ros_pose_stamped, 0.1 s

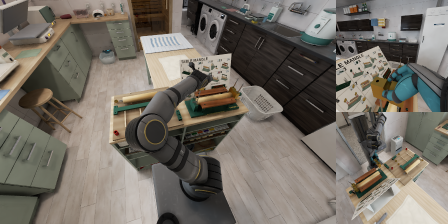R 514 -174 270, 71 -1 -71, 0 -100 1, 18, tips 12 22 104, 19 52 106, 4 53 105. Base. Head -13 52. Camera 13 142 685, 60 -14 -79, -23 -97 0
pose: {position: {x: 0.5143, y: -0.1735, z: 0.2703}, orientation: {x: 0.924, y: 0.000, z: 0.383, w: 0.004}}
gripper: {position: 0.0185}
thumb: {thumb_x: 0.0125, thumb_y: 0.0217, thumb_z: 0.1045}
index: {index_x: 0.0187, index_y: 0.0523, index_z: 0.1056}
middle: {middle_x: 0.0040, middle_y: 0.0533, middle_z: 0.1055}
base: {forward: 0.0000, left: 0.0000, turn_left: 0.000}
head: {pan: -0.229, tilt: 0.906}

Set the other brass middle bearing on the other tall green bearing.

pose: {position: {x: 0.5150, y: -0.1741, z: 0.2661}, orientation: {x: 0.923, y: -0.010, z: 0.384, w: 0.004}}
gripper: {position: 0.0034}
thumb: {thumb_x: 0.0172, thumb_y: 0.0460, thumb_z: 0.0963}
index: {index_x: 0.0170, index_y: 0.0371, index_z: 0.0995}
middle: {middle_x: 0.0035, middle_y: 0.0450, middle_z: 0.1024}
base: {forward: 0.0000, left: 0.0001, turn_left: 0.000}
head: {pan: -0.230, tilt: 0.906}
